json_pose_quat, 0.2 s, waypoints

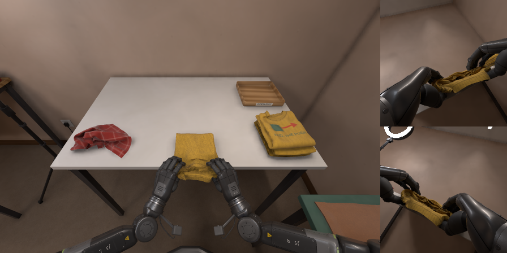R 425 -78 779, 77 45 -44, 46 8 89, 18, tips 15 38 122, 21 71 125, 4 70 125, -13 75 121, -28 69 109. L 426 32 778, 78 -45 -44, -46 8 -89, 7, tips 17 -51 115, 21 -70 124, 4 -77 124, -13 -86 122, -28 -81 109. Base. Head 0 42. Camera 108 0 1348, 70 0 -72, 0 -100 0
{"right": {"position": [0.425, -0.078, 0.779], "rotation": [0.225, 0.480, 0.700, 0.479], "gripper": 0.018, "thumb": [0.015, 0.038, 0.122], "index": [0.021, 0.071, 0.125], "middle": [0.004, 0.070, 0.125], "ring": [-0.013, 0.075, 0.121], "little": [-0.028, 0.069, 0.109]}, "left": {"position": [0.426, 0.032, 0.778], "rotation": [0.227, -0.482, 0.699, -0.478], "gripper": 0.007, "thumb": [0.017, -0.051, 0.115], "index": [0.021, -0.070, 0.124], "middle": [0.004, -0.077, 0.124], "ring": [-0.013, -0.086, 0.122], "little": [-0.028, -0.081, 0.109]}, "base": [0.000, 0.000, 0.000], "head": [0.000, 0.732]}

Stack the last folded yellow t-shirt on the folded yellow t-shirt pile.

{"right": {"position": [0.427, -0.077, 0.780], "rotation": [0.223, 0.480, 0.701, 0.477], "gripper": 0.021, "thumb": [0.015, 0.035, 0.124], "index": [0.021, 0.073, 0.126], "middle": [0.004, 0.067, 0.125]}, "left": {"position": [0.427, 0.032, 0.780], "rotation": [0.226, -0.482, 0.700, -0.476], "gripper": 0.000, "thumb": [0.017, -0.056, 0.115], "index": [0.021, -0.056, 0.121], "middle": [0.004, -0.073, 0.124], "ring": [-0.013, -0.082, 0.122], "little": [-0.028, -0.074, 0.109]}, "head": [-0.003, 0.731]}
